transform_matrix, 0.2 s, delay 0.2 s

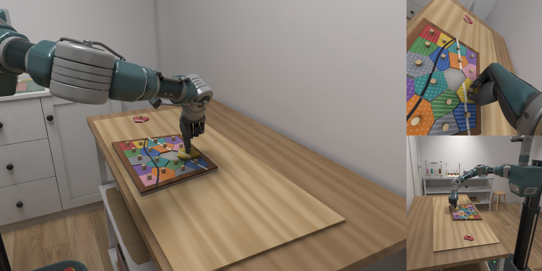R 526 -225 54, 0 0 -100, 33 94 0, 3, tips 15 30 125, 16 53 126, 7 44 69, -10 40 62, -21 40 56. Base. Camera 169 -1063 460, 41 83 -38, 90 -44 -1
matrix: -0.943 0.333 -0.005 0.526 0.333 0.943 0.001 -0.225 0.005 0.000 -1.000 0.054; gripper: 0.003; thumb: 0.015 0.030 0.125; index: 0.016 0.053 0.126; middle: 0.007 0.044 0.069; ring: -0.010 0.040 0.062; little: -0.021 0.040 0.056
base: 0.000 0.000 0.000

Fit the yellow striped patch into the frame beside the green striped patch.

matrix: -0.935 0.355 0.000 0.527 0.355 0.935 -0.007 -0.223 -0.002 -0.006 -1.000 0.052; gripper: 0.000; thumb: 0.015 0.036 0.123; index: 0.017 0.052 0.124; ring: -0.010 0.040 0.063
